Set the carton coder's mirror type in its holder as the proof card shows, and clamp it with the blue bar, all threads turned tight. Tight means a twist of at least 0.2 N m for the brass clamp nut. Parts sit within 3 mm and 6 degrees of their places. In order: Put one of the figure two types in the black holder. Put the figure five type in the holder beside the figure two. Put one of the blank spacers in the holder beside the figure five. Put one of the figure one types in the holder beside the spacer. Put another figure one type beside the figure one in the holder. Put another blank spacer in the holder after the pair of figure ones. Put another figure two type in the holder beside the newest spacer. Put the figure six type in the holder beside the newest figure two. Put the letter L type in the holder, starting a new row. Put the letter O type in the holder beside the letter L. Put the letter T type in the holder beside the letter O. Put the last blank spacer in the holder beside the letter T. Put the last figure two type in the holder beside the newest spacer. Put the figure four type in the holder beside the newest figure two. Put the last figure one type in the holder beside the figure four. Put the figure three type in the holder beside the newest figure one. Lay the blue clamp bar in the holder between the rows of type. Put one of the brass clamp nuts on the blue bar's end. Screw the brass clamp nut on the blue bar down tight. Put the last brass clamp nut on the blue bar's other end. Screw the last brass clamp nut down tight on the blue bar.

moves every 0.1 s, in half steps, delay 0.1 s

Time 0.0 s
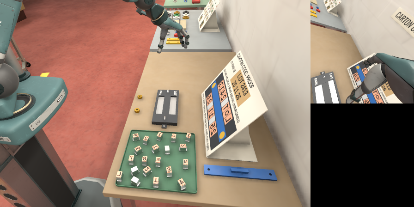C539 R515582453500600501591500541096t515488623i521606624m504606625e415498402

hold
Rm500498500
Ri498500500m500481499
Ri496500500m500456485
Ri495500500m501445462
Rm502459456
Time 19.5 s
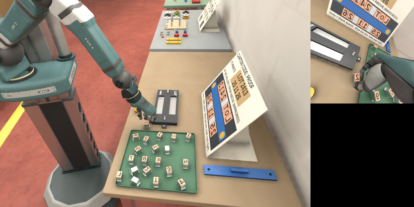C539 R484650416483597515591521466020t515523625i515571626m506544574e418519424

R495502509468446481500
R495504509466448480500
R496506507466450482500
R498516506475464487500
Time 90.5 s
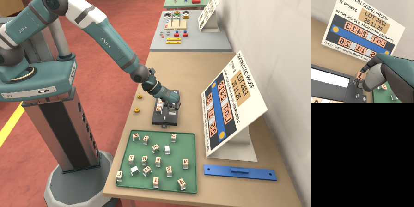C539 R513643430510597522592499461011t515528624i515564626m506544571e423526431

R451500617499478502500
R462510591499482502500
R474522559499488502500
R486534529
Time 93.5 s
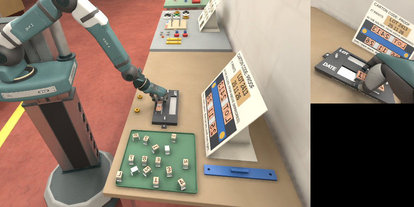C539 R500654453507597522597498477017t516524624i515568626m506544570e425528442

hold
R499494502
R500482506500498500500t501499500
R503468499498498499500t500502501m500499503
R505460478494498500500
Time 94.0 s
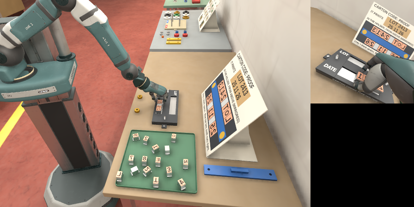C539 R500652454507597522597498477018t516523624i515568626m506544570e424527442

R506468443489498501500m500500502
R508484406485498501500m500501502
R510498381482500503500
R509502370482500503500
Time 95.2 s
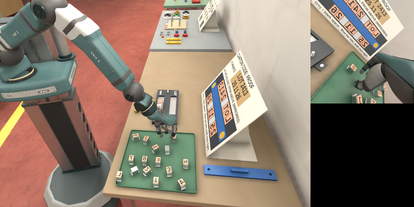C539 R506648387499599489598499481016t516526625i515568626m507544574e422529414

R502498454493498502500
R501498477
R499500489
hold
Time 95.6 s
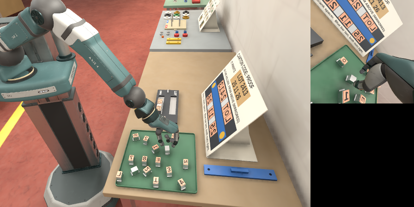C539 R507648378498599485598500482016t516526625i515568626m507544574e422532410

hold
R498500499
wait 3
R500510506499498502500
R500520513
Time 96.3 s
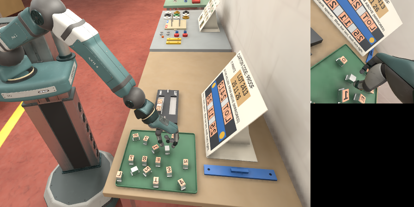C539 R506648378498599485598499482016t516526625i515568626m507544574e422532410

R501528511500498500500
R500528506
R499522502
R499514502
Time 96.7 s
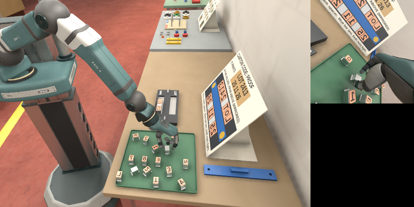C539 R506654380498599485599500483016t516526625i515568626m507544574e423535410

R500506500
hold
hold
Rt499506500i500493500
hold
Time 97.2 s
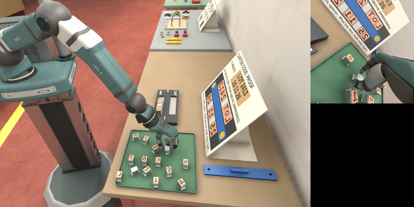C539 R506655380498599485599500483015t516526625i515568626m507544574e424536410

Rt500506500i501492500
Rt500506500i501492500
Rt500502499i500496499
Rt500503499i500496498m500500498
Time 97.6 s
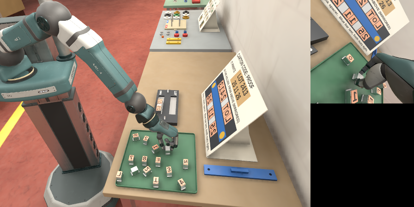C539 R507655380498599485599500483007t515531625i515561627m507544574e424536410

Rm500500497
hold
Rm500500498
hold
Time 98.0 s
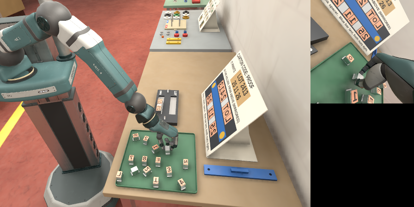C539 R506655380498599485599500483007t515530625i515561626m507544572e424536410

hold
R500490500
R500476500
R497456501
R494444506
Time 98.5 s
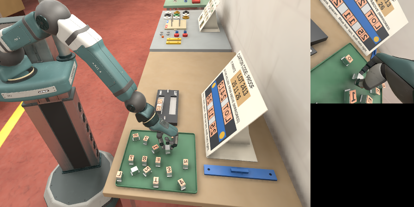C539 R507653380498599485599500483007t515530625i515561626m507544571e423535410

R482452530500496500500
R464472558499492502500
R446494586499488502500
R437508601500486500500
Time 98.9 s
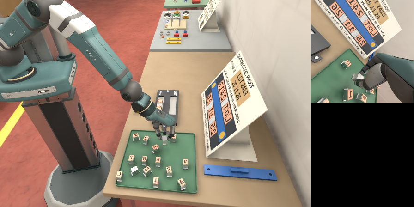C539 R503644386498599485599500486007t515530625i515561626m507544571e419526414

R432516610500484500500
R432518610501482503500
R440518600501484503500
R448518586502486501500
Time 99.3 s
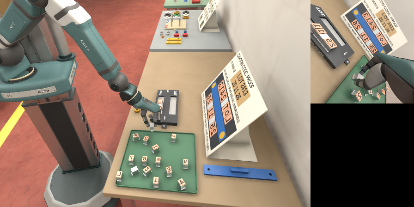C539 R489646407500599484600500497007t515530625i515561626m507544571e416518422

R465522560502490501500
R480528535500494500500
R492532516
R498530506
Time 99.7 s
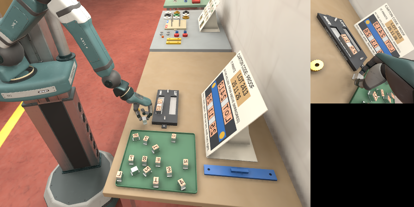C539 R481651420501599485600500505007t515530625i515561626m507544571e417518428

R499522502
R499512502
R499504502500500500500
hold
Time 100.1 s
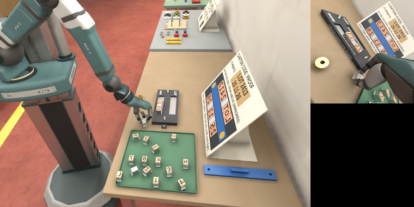C539 R481656420501599485600500505007t515530625i515561626m507544571e420521428

hold
R500502500497496501500
R500502500494490500500
R499502502488484498500
R497502503482476496500
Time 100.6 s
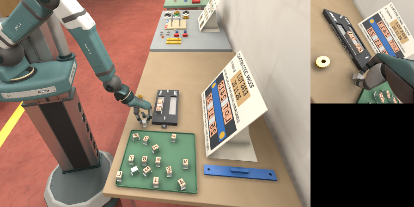C539 R481656420501599483600500508007t515531625i515561626m507544571e420522428

R496502505477470494500
R496504505471464492500
R496504505469462492500
R496504505468464487500
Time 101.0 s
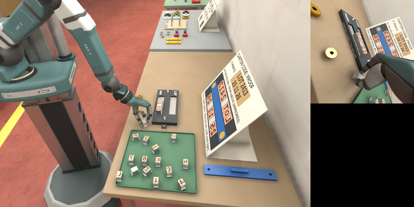C539 R481656421510594468596500529007t515531625i515561626m507544571e421522429

R494506504467466485500
R492506504466468482500
R492506504467470479500
R495506503469474479500
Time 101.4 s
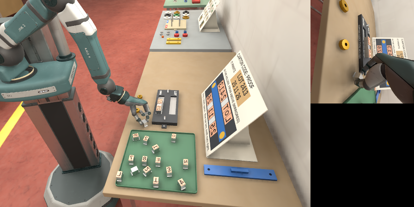C539 R481657421529583452586500552007t515531625i515560625m507544571e423525430

R496506501480484485500
hold
hold
hold
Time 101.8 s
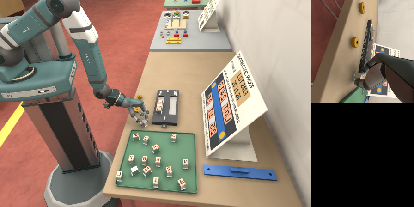C539 R480657421544571445579500562007t515531625i515560625m507544571e425530431

Rt501502500i500499500
Rt501500500i500499500
Rt500498500i500502500
R500500500t500495500i500504500
Rt500493500i500508500m500500501
Rt500495500m500500502
hold
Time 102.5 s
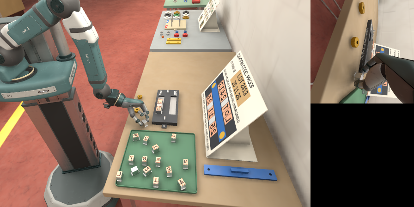C539 R480657421543571445579500562013t515526625i515565626m507544571e425530431

Rt501500500m500500502
hold
hold
R500492500
R500480500
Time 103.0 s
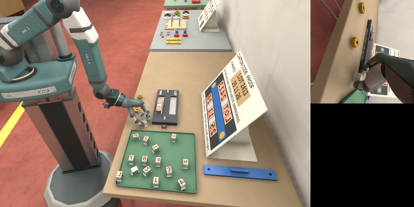C539 R480657421543571445579500562018t515524625i515569626m507544574e425530431

R500472500508506501500t500499500i500501500
R501470498525520500500
R502474494540532499500
R503486492549540497500
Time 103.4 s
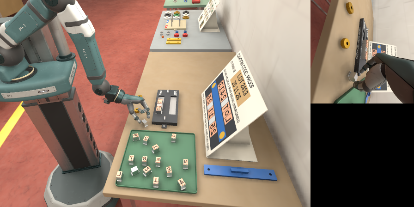C539 R481652421539577450584493554018t515524625i515570626m507544574e422525431

R503494492553542499500
R503496492554544497500
R503496492554544497500
R501498492552544496500
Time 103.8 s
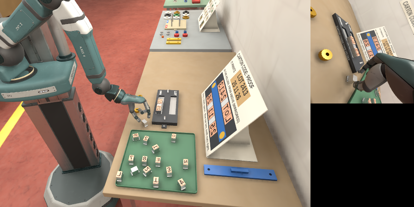C539 R481651420528592472595477520019t515524625i515570626m507544574e420522429

R499498491552544494500
R498500493552546494500
R498500493552546494500
R499500491552546494500
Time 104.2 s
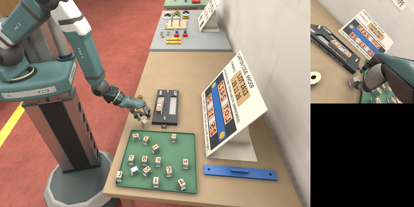C539 R480651420526596499594474479019t515523625i515570626m507544574e420522426

R497502491552546494500
R494502492551546494500
R494502492551544494500
R496502492551544494500
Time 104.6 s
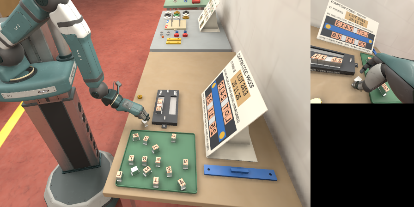C539 R480651420535590525580485442019t515523625i515570626m507544574e420523424

R496512494542538495500
R497524497527524496500
R499528497511510497500
R501520498
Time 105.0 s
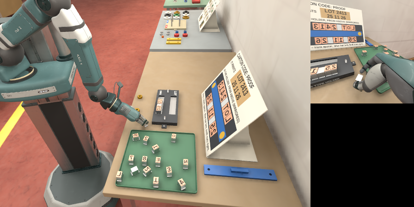C539 R480654420545581538565500424019t515523625i515570626m507544574e422526423

R499510497t500507500i500494500
R498504499500500500500
Rt500507499i500493499
Rt500506499i500493499
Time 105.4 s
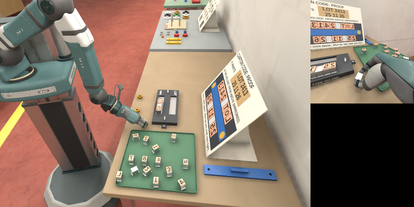C539 R480656419545581538564500423011t515529625i515566626m507544574e423528422

Rt500504499i500495499
Rm500500498
Rm500500497
Ri501497499
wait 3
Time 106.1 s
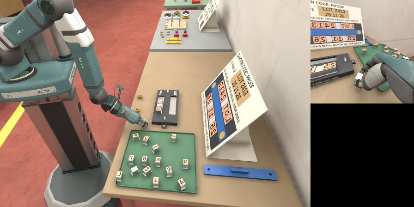C539 R480656419545581538564500423010t515529625i515565626m507544571e423528422

R500502500497498503500
R500502500494494506500
R502500501490490511500
R504500501487484515500
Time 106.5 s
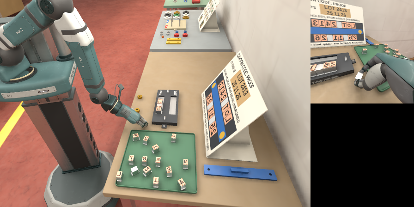C539 R480656419542583537566500425010t516529625i516565626m507544571e423528422

R506500502481478519500
R506500502479472520500
R505500504477468520500
R505500504475466519500
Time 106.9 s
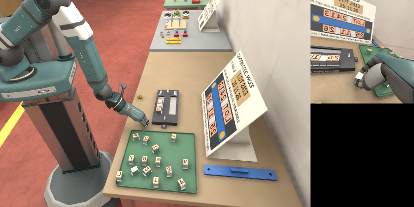C539 R480657419524592530578500437010t516529625i516565626m507544571e421525423

R505500504475466517500
R505500504474464515500
R503500505475464511500
R503500505476466509500
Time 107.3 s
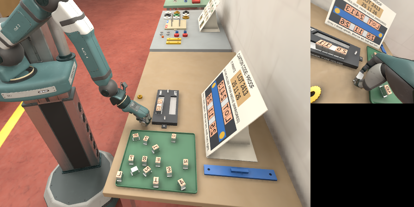C539 R481657420507598517591500459010t516529625i516565626m507544571e420523425

R501502503485478506500
hold
R500492500
R500480500500500500500
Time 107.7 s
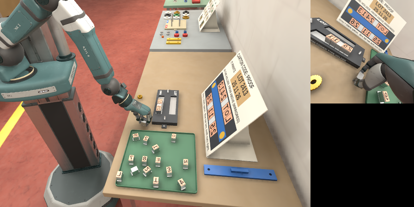C539 R481657420502600508596500471010t516529625i516565626m507544571e420522425

R500460500
R501446504
R509442518500496500500
R519452538500492500500
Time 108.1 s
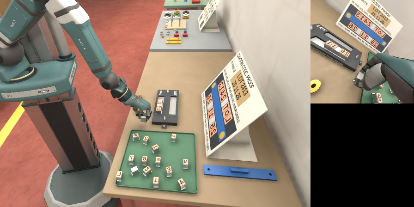C539 R481648420503600509596500472010t515529625i516565626m507544571e416517426

R536472569502488501500
R550488597503484499500
R556498611503480499500
R557498616503480499500
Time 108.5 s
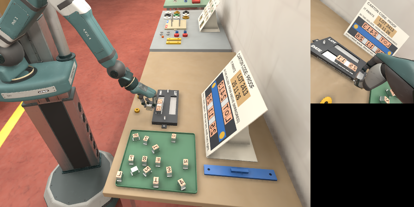C539 R489643435502599510598500481010t515529625i516565626m507544571e414514433

R554498611503482499500
R548500602503484499500
R534512575502490501500
R523524545502494501500
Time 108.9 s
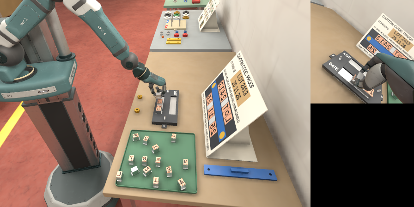C539 R499643456500599511600500494010t515529625i516565626m507544571e418519443

R510532520
R503534505501500498500
R498524499
R499512497
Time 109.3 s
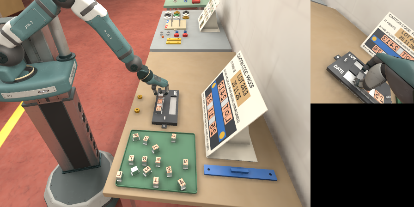C539 R501650460500599512600501495010t515529625i516565626m507544571e422525446

hold
hold
hold
R497502497501502498500
R496506494
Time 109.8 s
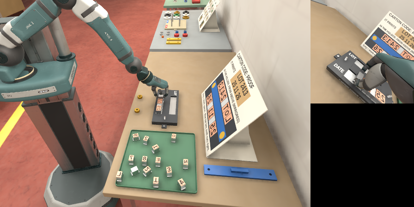C539 R501651460500599512600500495010t515529625i516565626m507544571e423526446

R496510492
R497512495
R499512497
R498508499
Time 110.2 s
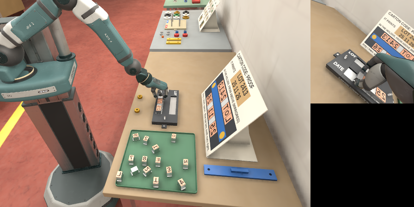C539 R501653459501599512600499494010t515529625i516565626m507544571e424527445

R496504499
hold
hold
hold
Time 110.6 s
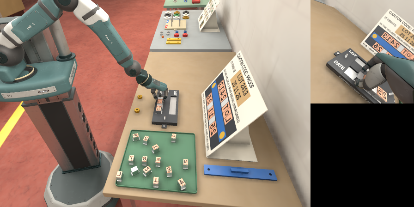C539 R501654458501599512600499494010t515530625i516566626m507544571e424528445

Rt500501500i500498500
Rt500499500i500499500
Rt500498500i500502500
R500500500t500495500i500504500
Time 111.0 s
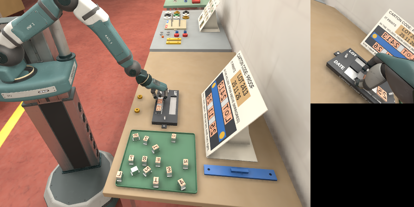C539 R500654458501599512600499494011t515529625i515567626m507544571e424528445

Rt500494500i500505500m500500501
Rm500500502
Rt500498500i500500499
Rm499500502
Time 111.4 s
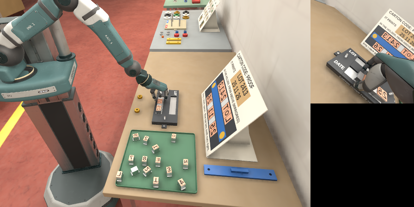C539 R501654458501599512600499494019t515524625i515571626m507544573e424528445

R499494502
R500482506
R498470499t501504499i500499500
R493462483498502499500i500498500m500500499
R485468451497506501500t500502500i499500500m500499500
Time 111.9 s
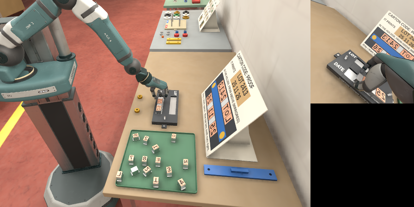C539 R501651459501599512600499494018t515524624i516570625m506544574e423525445

R476484414496510501500t500501500i500499500m500500499
R469498389496514501500t500501500i500499500m500500498
R464502379496516501500t500501500m500500501
R466502375493518502500t500501500i500498500m501500500
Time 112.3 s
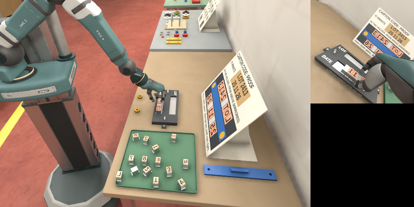C539 R496647444502600510599499488015t515527624i516569625m506544573e419520438

R464502372493518502500t500499500i500501500m500500502
R464502372493518502500i500499500
R466502373495518503500
R467502377495518503500
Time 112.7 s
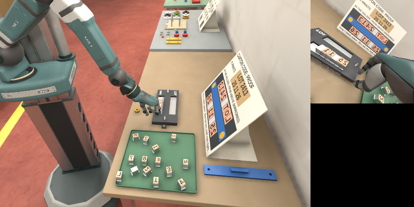C539 R489647419502600506597499475014t515527624i516568625m506543574e417518426

R468502386495516503500
R474502407495512503500
R483502437497508501500
R490500465497506501500
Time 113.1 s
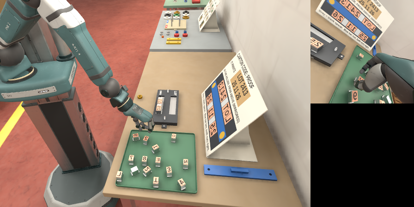C539 R483648396501600502593500464014t515526624i516568625m506543574e414518416

R494500481
R497498491
hold
hold
